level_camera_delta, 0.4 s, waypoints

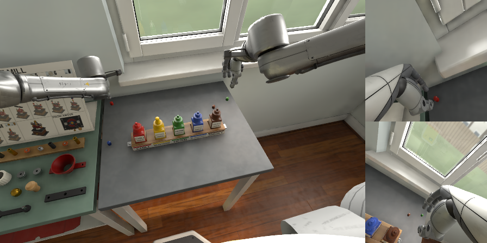R 168 404 519, 0 100 0, -11 0 99, 41, tips 14 22 134, 26 79 135, 7 80 135, -11 43 71. L -351 576 629, 0 100 -1, 47 -1 -88, 13, tips 15 -30 134, 17 -71 135, 7 -47 81, -11 -43 71. Base. Head -13 51. Camera 657, 0 78 63, 100 0 0

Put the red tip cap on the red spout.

R500501500500500500501t500500500i500500500m500500500r500500499 L493562510501499500501t500499500i500501500m500500500r500500500 B500500500
